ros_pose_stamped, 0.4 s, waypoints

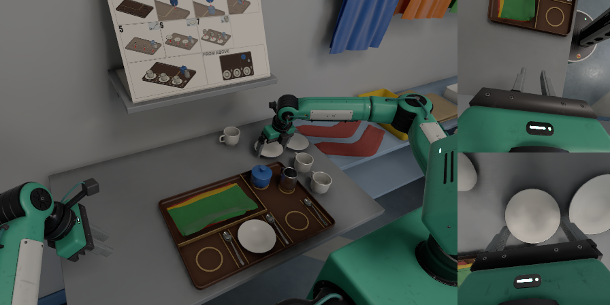R 691 -150 27, 17 1 -99, 1 -100 0, 109. L 444 487 156, 1 -49 -87, -100 0 -1, 30. Base. Camera 0 461 774, 65 -39 -65, -46 -88 8
right_pose: {position: {x: 0.6915, y: -0.1499, z: 0.0275}, orientation: {x: -0.996, y: -0.002, z: -0.085, w: 0.002}}
right_gripper: {position: 0.1093}
left_pose: {position: {x: 0.4437, y: 0.4869, z: 0.1561}, orientation: {x: 0.685, y: -0.684, z: 0.181, w: 0.175}}
left_gripper: {position: 0.0298}
base: {forward: 0.0000, left: 0.0000, turn_left: 0.000}

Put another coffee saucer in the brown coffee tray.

right_pose: {position: {x: 0.6781, y: -0.0016, z: 0.0559}, orientation: {x: -0.996, y: -0.003, z: -0.086, w: 0.002}}
right_gripper: {position: 0.1050}
base: {forward: 0.0000, left: -0.0001, turn_left: 0.000}
